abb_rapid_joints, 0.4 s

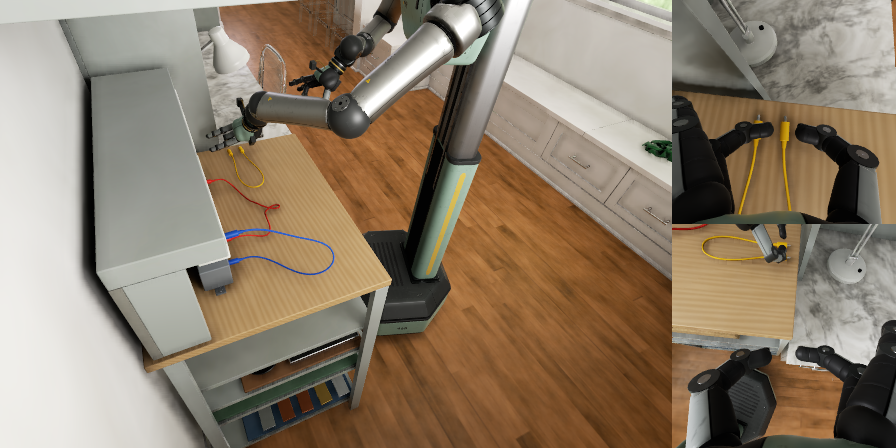R joints -1 48 -52 137 14 -67 115, 410 -118 120, 63 20 -75, 45 -88 14, 24, tips 0 -22 129, 23 102 129, 0 20 130, -23 103 129. L joints 52 23 -74 72 -37 -14 134, 644 -25 42, 35 -55 -76, -91 -39 -15, 22, tips 0 21 129, 23 -101 131, 0 -19 130, -23 -101 131. Torso joints 923. Base. Camera 473 1108 783, -11 -69 -71, -99 11 5
T_ROB_R: MoveAbsJ [-1.4,47.8,-52.2,137.3,13.9,-66.9,115.2], vmax, fine, tool0;
T_ROB_R: g_MoveTo 24.3;
T_ROB_R: Set_thumb [0.0,-22.3,128.6];
T_ROB_R: Set_index [23.0,102.2,129.3];
T_ROB_R: Set_middle [0.0,19.8,130.4];
T_ROB_R: Set_ring [-23.0,102.6,128.9];
T_ROB_L: MoveAbsJ [52.0,22.9,-74.3,72.0,-36.5,-14.1,133.7], vmax, fine, tool0;
T_ROB_L: g_MoveTo 22.1;
T_ROB_L: Set_thumb [0.0,21.2,128.7];
T_ROB_L: Set_index [23.0,-100.6,131.1];
T_ROB_L: Set_middle [0.0,-18.5,130.3];
T_ROB_L: Set_ring [-23.0,-100.6,131.0];
Set_torso [922.7];
Set_base [0.0,0.0,0.0];

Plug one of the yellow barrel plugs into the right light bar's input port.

T_ROB_R: MoveAbsJ [-1.4,47.8,-52.3,137.3,14.0,-66.9,115.2], vmax, fine, tool0;
T_ROB_R: g_MoveTo 24.4;
T_ROB_R: Set_thumb [0.0,-22.1,128.7];
T_ROB_R: Set_index [23.0,102.2,129.2];
T_ROB_R: Set_middle [0.0,19.7,130.5];
T_ROB_R: Set_ring [-23.0,102.9,128.6];
T_ROB_L: MoveAbsJ [51.4,22.3,-74.6,70.2,-35.5,-13.3,132.4], vmax, fine, tool0;
T_ROB_L: g_MoveTo 18.1;
T_ROB_L: Set_thumb [0.0,19.3,129.0];
T_ROB_L: Set_index [23.0,-101.5,129.7];
T_ROB_L: Set_middle [0.0,-17.0,131.0];
T_ROB_L: Set_ring [-23.0,-101.8,129.6];
